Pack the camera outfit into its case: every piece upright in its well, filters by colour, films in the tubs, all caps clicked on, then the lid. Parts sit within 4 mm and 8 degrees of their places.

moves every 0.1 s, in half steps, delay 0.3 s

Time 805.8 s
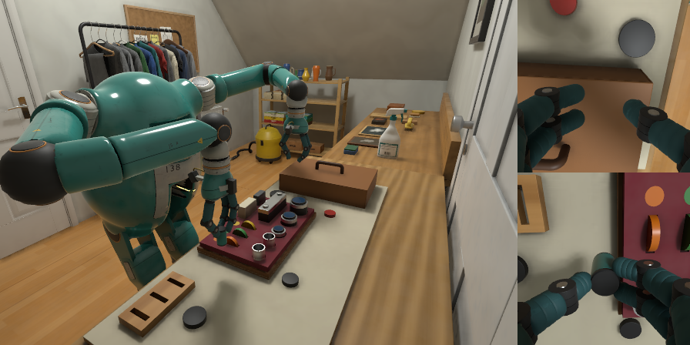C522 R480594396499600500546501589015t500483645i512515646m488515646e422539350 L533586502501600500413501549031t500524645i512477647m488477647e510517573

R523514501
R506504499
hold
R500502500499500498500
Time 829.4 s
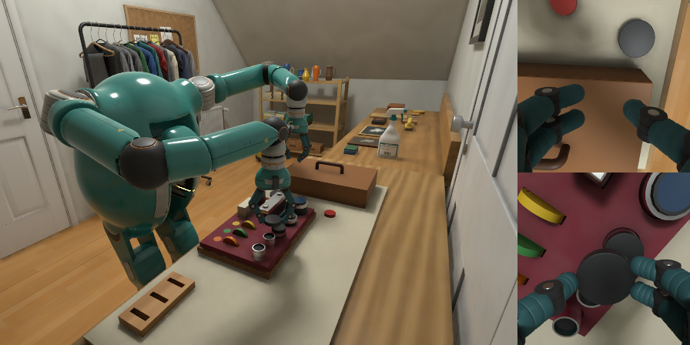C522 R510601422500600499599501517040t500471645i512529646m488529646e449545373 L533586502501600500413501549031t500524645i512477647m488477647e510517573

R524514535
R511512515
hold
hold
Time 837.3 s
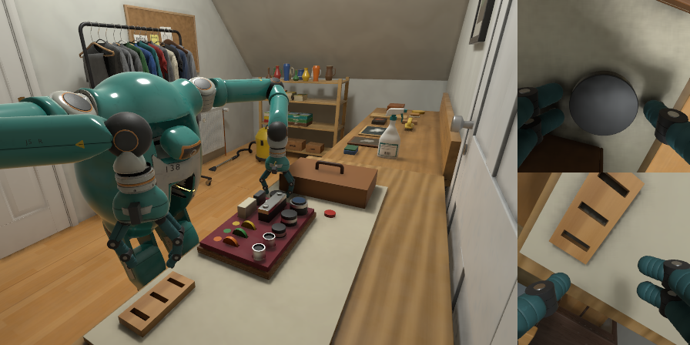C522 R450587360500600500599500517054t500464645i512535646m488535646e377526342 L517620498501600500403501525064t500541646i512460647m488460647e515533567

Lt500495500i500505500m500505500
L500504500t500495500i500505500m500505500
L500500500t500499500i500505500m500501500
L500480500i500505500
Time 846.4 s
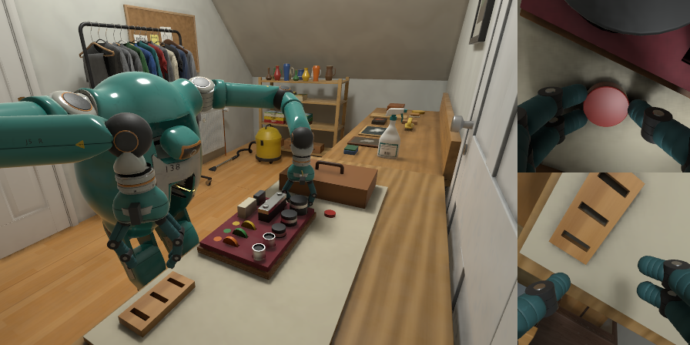C522 R450588360500600500599500517054t500464645i512535646m488535646e377526342 L536619475501600500401501512032t500528645i512479647m488480647e523539545

L462444413t500492498i500506498m500506498e514480423
L456470394i500507498e512498399
L451490385e506508389
L449502386t500491498e497512385
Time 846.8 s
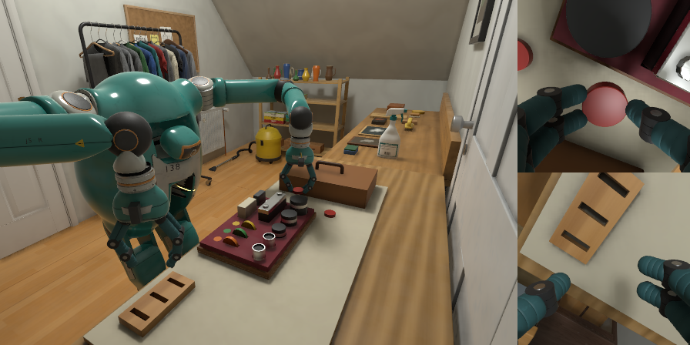C522 R450587360500600500599500517054t500464645i512535646m488535646e377526342 L532601468501600499401501512030t500526645i512479646m488479646e525531541

L449500386e488510385
L448498384e478506384
L449504386t500490497i500507498m500507498
L453506393t500489497i500508498
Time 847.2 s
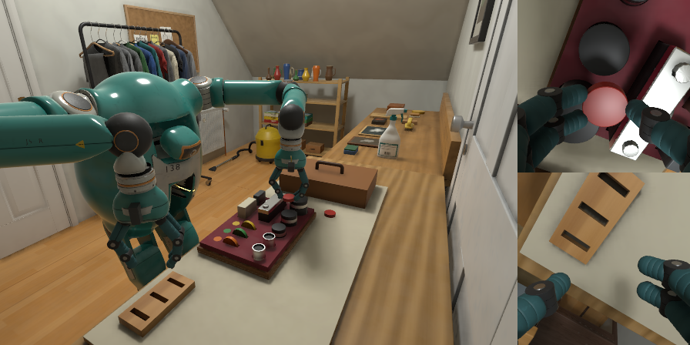C522 R450587360500600500599500517054t500464645i512535646m488535646e377526342 L522598443500600500401500511030t500526645i512479646m488480646e526532517

L458512406
L470524434
L485530465
L495522487
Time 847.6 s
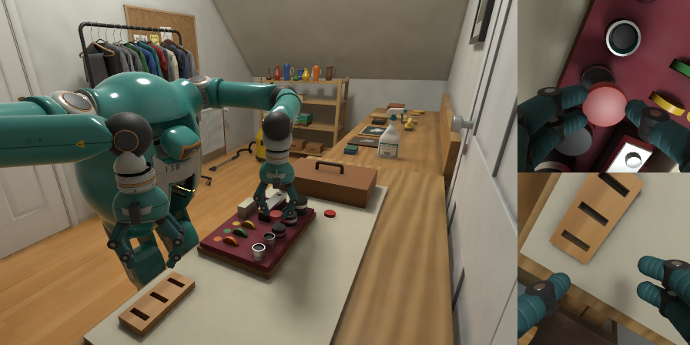C522 R450587360500600500599500517054t500464645i512535646m488535646e377526342 L511598418500600500401500511030t500526645i512479646m488480646e519534492

hold
hold
hold
L502508499503500501500t500491497i500507498
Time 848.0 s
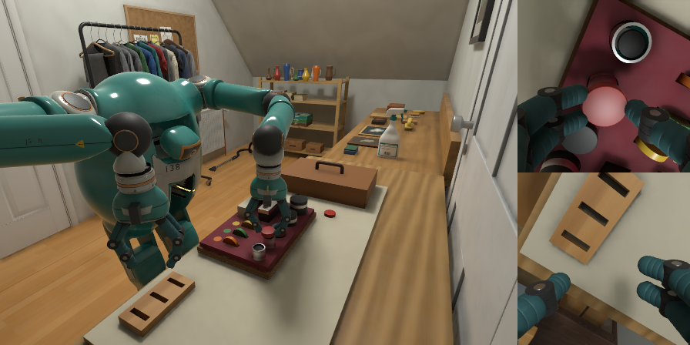C522 R450587360500600500599500517054t500464645i512535646m488535646e377526342 L506603409501600500401501511029t500526645i512479646m488480646e514537483

L503516501504500502500t500493498i500506499m500505499
L501522502504500502500
L500520500t500494498i500505499m500504499
hold
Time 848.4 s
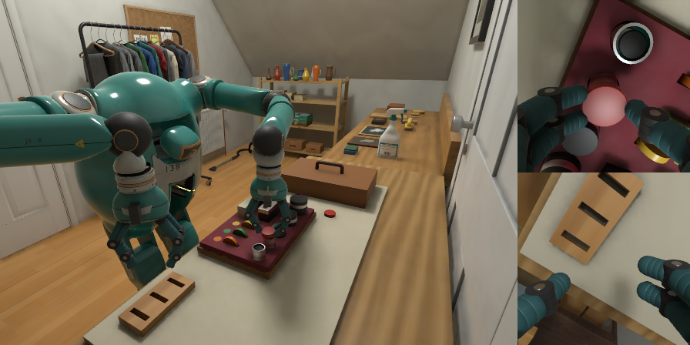C522 R450587360500600500599500517054t500464645i512535646m488535646e377526342 L507604409501600501401500512029t500526645i512479646m488480646e514537482

L500508500
Lt500495499
Li500504499m500504499
Lt500492498i500506498m500506499
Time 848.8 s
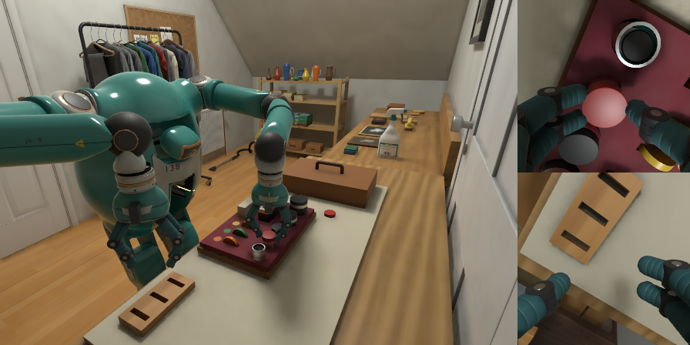C522 R450587360500600500599500517054t500464645i512535646m488535646e377526342 L507607409500600502401499511030t500526645i512479647m488479646e513539482

Lt500481494i500514496m500513496
L500508500t500471488i500522492m500522492
L500512500t500468485i500525490m500524490
L500516500
L500520500t500469486
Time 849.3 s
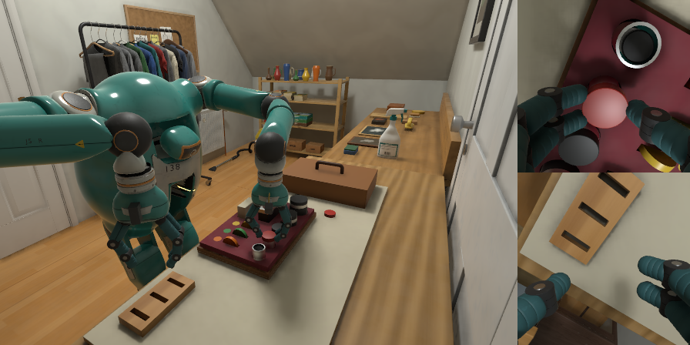C522 R450587360500600500599500517054t500464645i512535646m488535646e377526342 L507607409500600502401499511029t500526645i512479646m488480646e513539482

L500522500
Lm500524490
hold
hold
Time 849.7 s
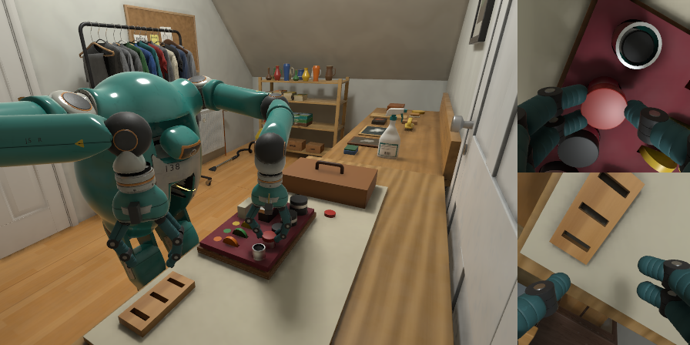C522 R450587360500600500599500517054t500464645i512535646m488535646e377526342 L507608409500600502401499511028t500524644i512479646m488480646e513539481

Li500523490m500521491
hold
hold
hold
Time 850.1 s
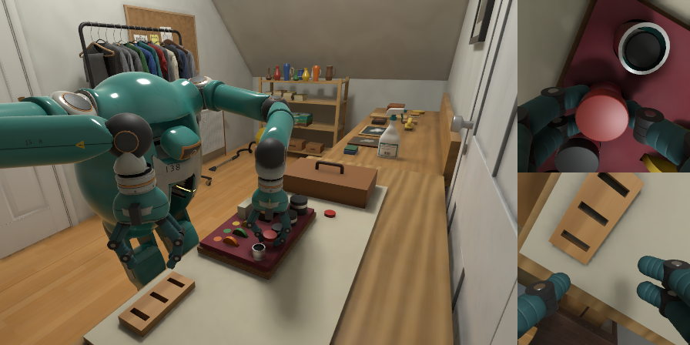C522 R450588360500600500599500517054t500464645i512535646m488535646e377526342 L507610409499600502401499512020t500520643i512482646m488484645e513541481

L500502500
L500504500
hold
hold
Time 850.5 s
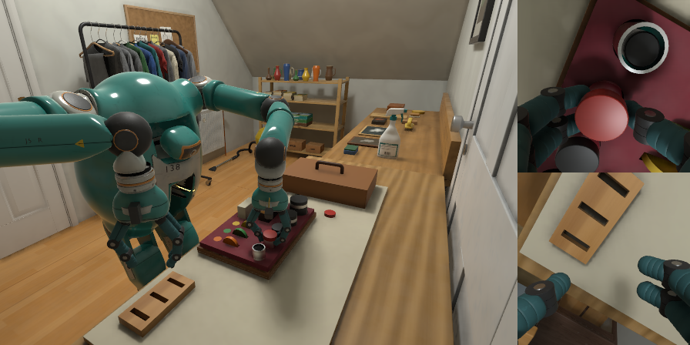C522 R450587360500600500599500517054t500464645i512535646m488535646e377526342 L507610409500600502401499512021t500520643i512482646m488483645e513541481

hold
L500486500
L500474500
L500480500
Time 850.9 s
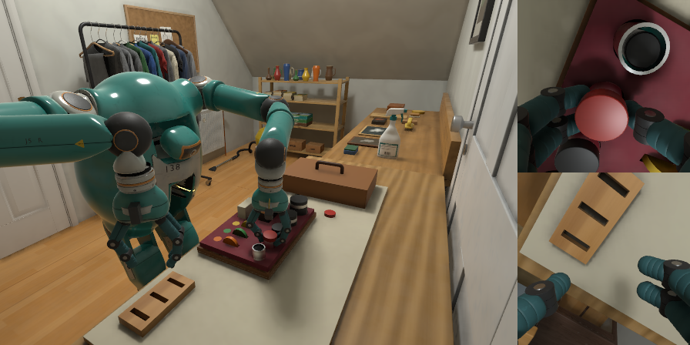C522 R450587360500600500599500517054t500464645i512535646m488535646e377526342 L507611409500600502401499512021t500520643i512482646m488483645e513541481

hold
L500500500
hold
hold
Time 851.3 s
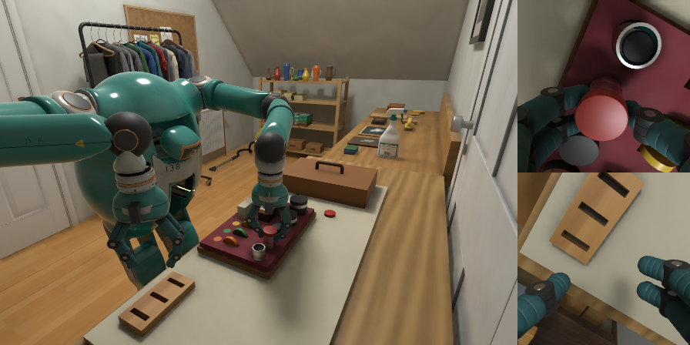C522 R450587360500600500599500517054t500464645i512535646m488535646e377525342 L507607409500600502401499512021t500520643i512482646m488483645e513539481

L498508501
L498518501
L498522501
L498520501
L498512501
hold
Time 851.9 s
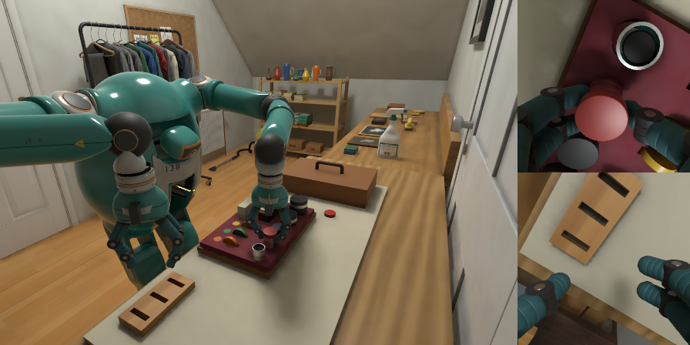C522 R450587360500600500599500517054t500464645i512535646m488535646e377526342 L507609409500600502401499511021t500520643i512482646m488483645e513540481

hold
R493500488 Lt500480492i500519493m500517494
R485500474 L498504501t500493498i500507498m500506498
R482500469 Lt500501500i500499500m500499500
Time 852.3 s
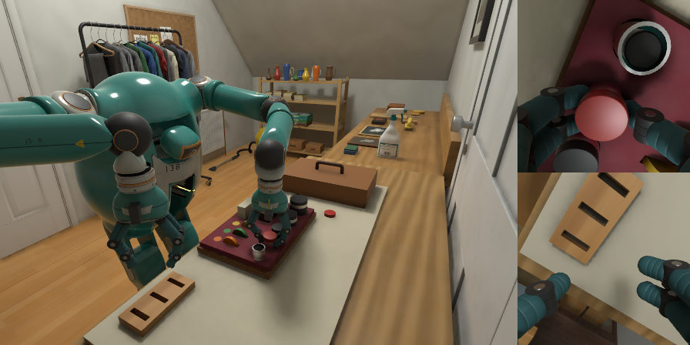C522 R450587360500600500599500517054t500464645i512535646m488535646e377526342 L507611409500600502401500512021t500520643i512482646m488483645e513541481

R487500473 Lt500502500i500498500m500498500
R493500483501500502500 L500504500t500502500i500497500m500497500
L502496499t500503500i500496500m500497500
L502476499t500508500i500490500m500490500
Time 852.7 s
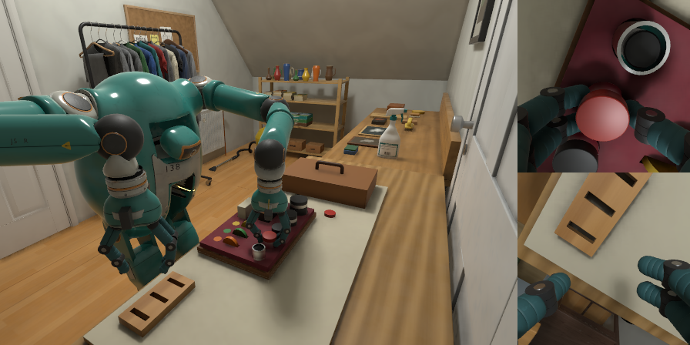C522 R448587355500600500599500517054t500464645i512535646m488535646e373524343 L507611409500600502401500512024t500522644i512481646m488482645e513541481

L505454504t500509501i500491501m500491501
L522440522t500506501
L546442545t500501501i500498500
L568462567498500501500
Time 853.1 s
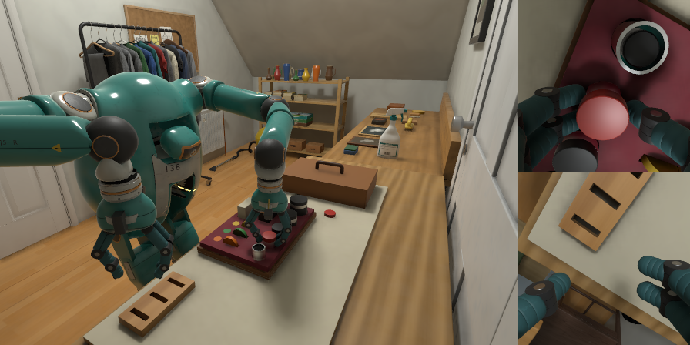C522 R447587353499600501599500517054t500464645i512535646m488535646e372523343 L507610409499600502401499512033t500526644i512476646m488477646e513540481

L584486583m500499500
L592498590
L591500588500500500500
L589500588
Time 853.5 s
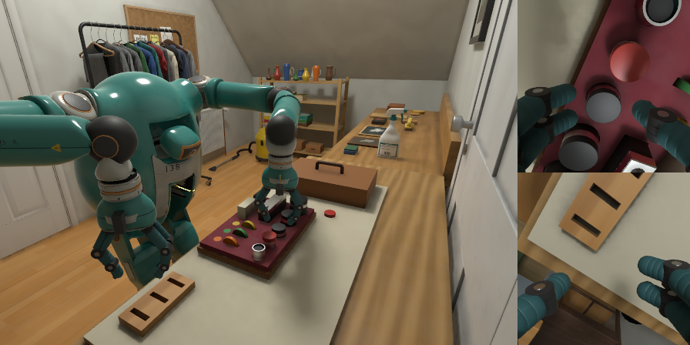C522 R447587353500600501599500517054t500464645i512535646m488535646e372523343 L516598418500600501401500512044t500531645i512470646m488471646e519534492

L591502591500500500500
L590504589
L589512588499500498500
L574534573
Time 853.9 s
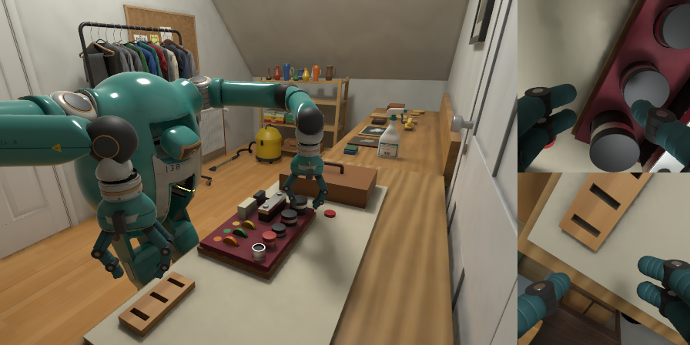C522 R447587353500600501599500517054t500464645i512535646m488535646e372523343 L536598438500600501401500512044t500531645i512470646m488470646e525533511

L554558555
L531564531500500500500
L514552513
L502530503
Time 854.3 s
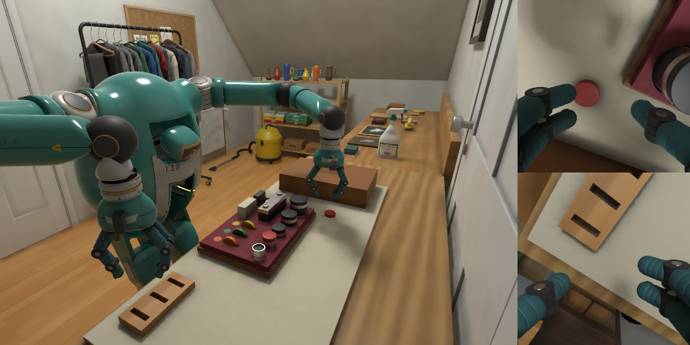C522 R447587353500600500599500517054t500464645i512535646m488535646e372523343 L554602457500600500401500512044t500531645i512470646m488470646e526534525

hold
hold
hold
L502518499
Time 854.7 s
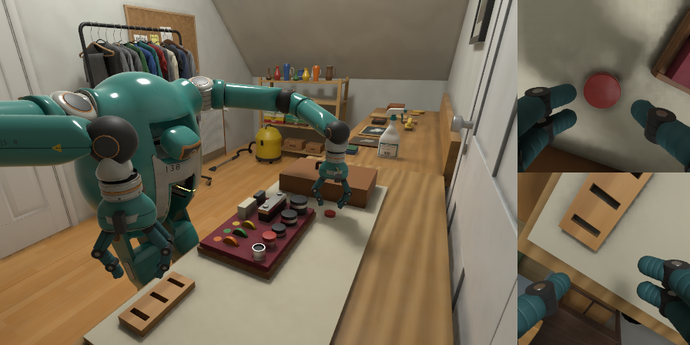C522 R447587353499600500599500517054t500464645i512535646m488535646e372523343 L559613461500600500401500512044t500531645i512470646m488470646e526539527

L502536499
L502540499
L502528499499500498500
L500514500
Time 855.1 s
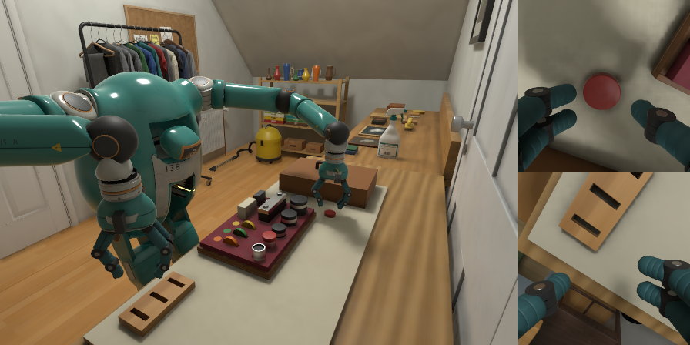C522 R447587353500600500599500517054t500464645i512535646m488535646e372523343 L559614461500600500401500512044t500531645i512470646m488470646e526540526

hold
hold
L500502500t500496500i500504500m500505500
L500504500
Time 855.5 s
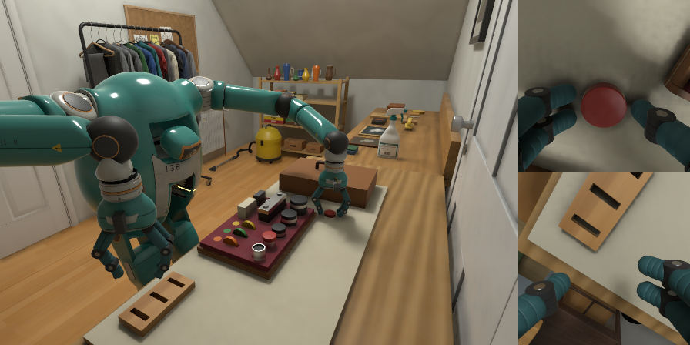C522 R447587353499600500599500517054t500464645i512535646m488535646e372523343 L559620461501600500401501512044t500531645i512470646m488470646e525543525

Lt500496500i500504500
Lt500496500i500504500m500505500
Lt500496500i500504500
Lt500496500i500504500m500505500
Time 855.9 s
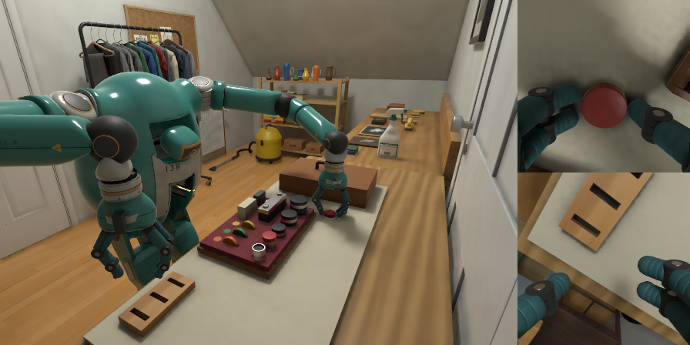C522 R447587353499600500599500517054t500464645i512535646m488535646e372523343 L559620461501600500401501512038t500528645i512473646m488472646e525543525

Lt500501500i500499500
L498500501m500501500
L497482499t500496499i500503499m500502499
L495456496t500491498i500507499m500506499
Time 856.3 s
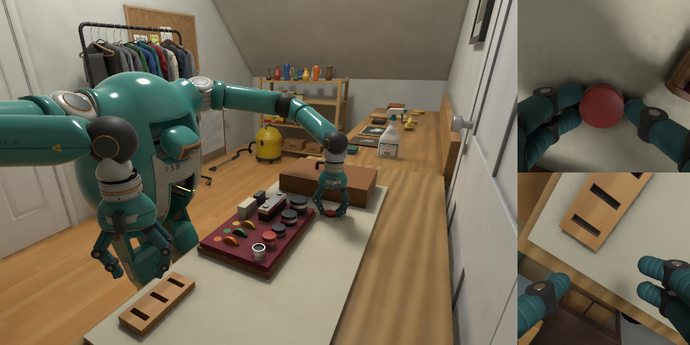C522 R447588353499600500599500517054t500464645i512535646m488535646e373523343 L559620461501600500401501512032t500525645i512476646m488475646e525543525

L486428483t500490497i500508498m500507498
L471416468
L451424445t500491497m500508498
L431444427i500507498
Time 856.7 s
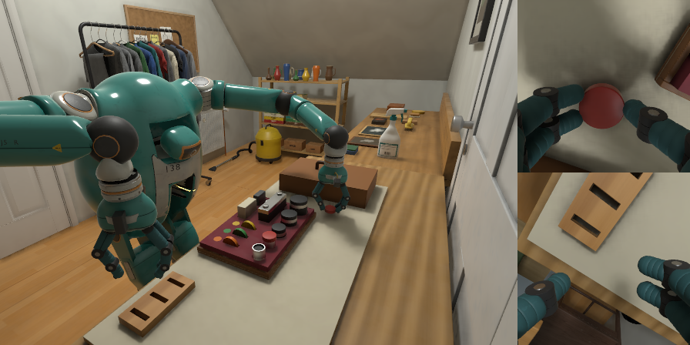C522 R447587353499600500599500517054t500464645i512535646m488535646e372523343 L558614460501600500401501512031t500524645i512477646m488476646e526541526

L422466415
L418480413
L415492410t500491497i500508498
L416498409m500508498
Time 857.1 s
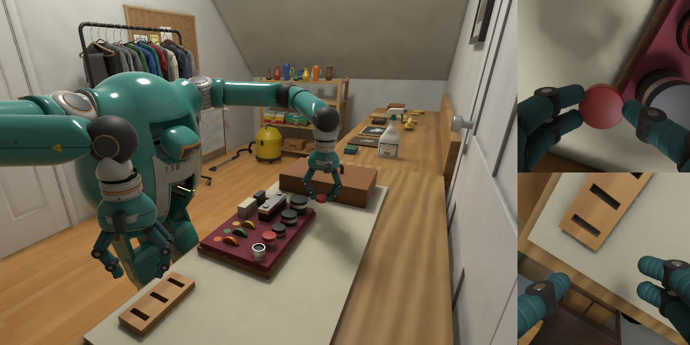C522 R447587353499600500599501517054t500464645i512535646m488535646e372523343 L546599447501600499401501512030t500523645i512477646m488476646e526534521

L417502411t500490497
L417500411
L416502409
L417504411
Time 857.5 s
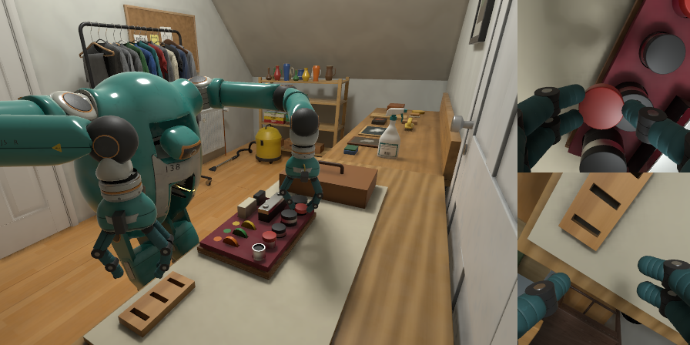C522 R447587353499600500599501517054t500464645i512535646m488535646e373523343 L527597427501600500401501512030t500523645i512477646m488476646e523534504

L421510418
L431514427
L453522449
L473526472
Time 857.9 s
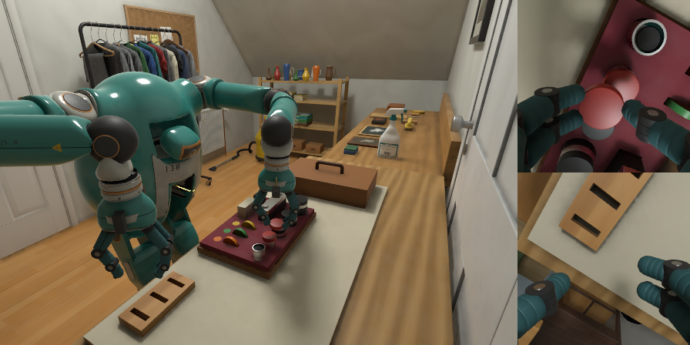C522 R447587353499600500599501517054t500464645i512535646m488535646e373523343 L509598407501600500401501512030t500523645i512477646m488476646e515535484

L489518488
hold
L500500500
hold
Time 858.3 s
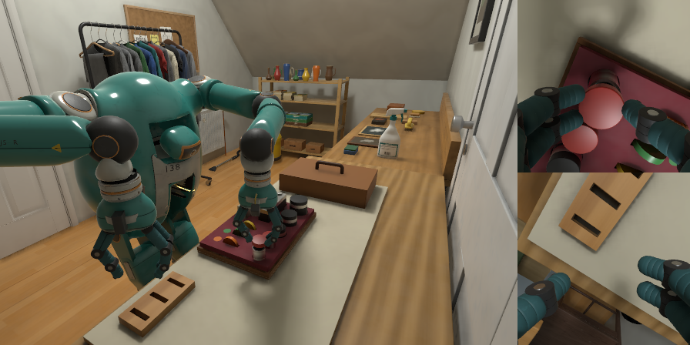C522 R447587353499600500599500517054t500464645i512535646m488535646e373523343 L500603397501600500401501512030t500523645i512477646m488476646e506537472

L500502500t500491498i500507498
L500510500497500499500t500493498m500507498
L497518499495500498500i500505499m500506499
L497522499496500498500t500494499
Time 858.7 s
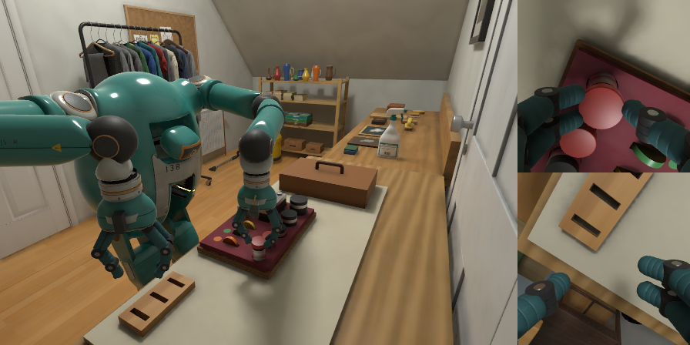C522 R447587353499600500599500517054t500464645i512535646m488535646e372523343 L500603397501600499401501512030t500523645i512477646m488476646e506538472

L498522501m500505499
L498514501t500495499i500505499
Li500504499m500504499
hold
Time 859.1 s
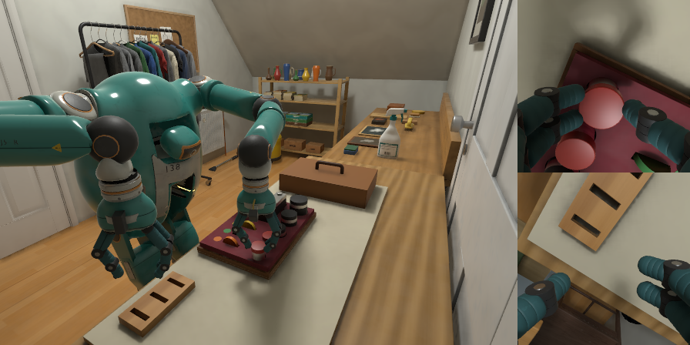C522 R447587353499600500599500517054t500464645i512535646m488535646e372523343 L499607397502600497401502512030t500524645i512477646m488476646e506539473

R500500500 L500508500
Lt500492498i500506499m500506499
Lt500482493i500514496m500514496
Lt500472487i500522492m500522492
L500512500t500469485i500524491m500525491
L500516500i500524491
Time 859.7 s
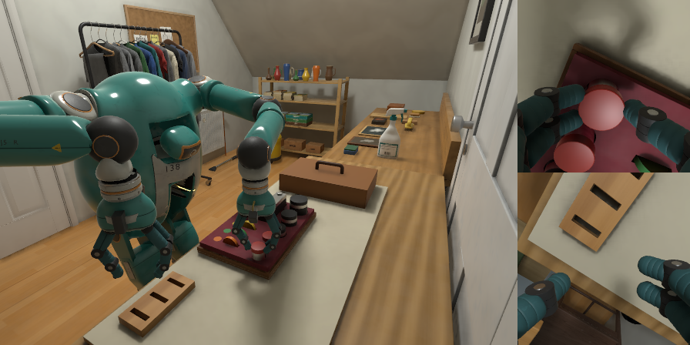C522 R446588353499600500599500517054t500464645i512535646m488535646e372523343 L499607397502600497401503512030t500524645i512477646m488476646e506540473

L500518500m500525491
L500520500
Lt500471486
hold
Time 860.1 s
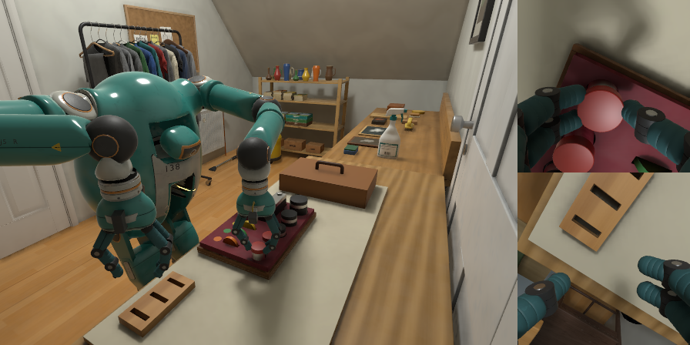C522 R446587354500600500599500517054t500464645i512535646m488535646e372523343 L499608397502600497401503512028t500522644i512478646m488477646e506540472

hold
L501502502
L500488500
L500476500
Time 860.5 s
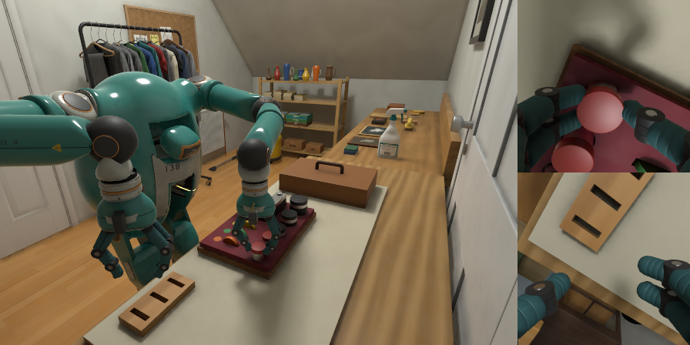C522 R446588354499600500599501517054t500464645i512535646m488535646e372523343 L499608397503600497401503512027t500522644i512478645m488477646e506540472

L500470500
L501480502
hold
hold
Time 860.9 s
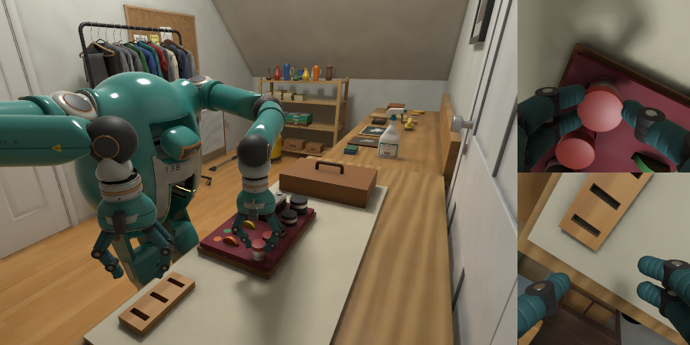C522 R447587353500600500599500517054t500464645i512535646m488535646e372523343 L499605397502600497401503512028t500522644i512478646m488476646e506539473

hold
L499508498
L499518498
L500522500
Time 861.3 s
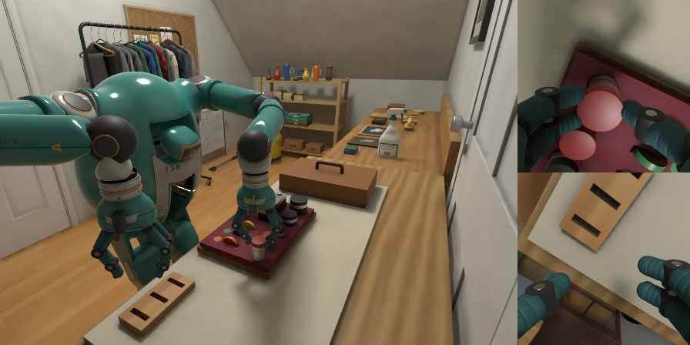C522 R447587353500600500599500517054t500464645i512535646m488535646e372523343 L499603397502600497401502512028t500522644i512478646m488476646e507538473

L500520500
L498512501
L498504501
hold
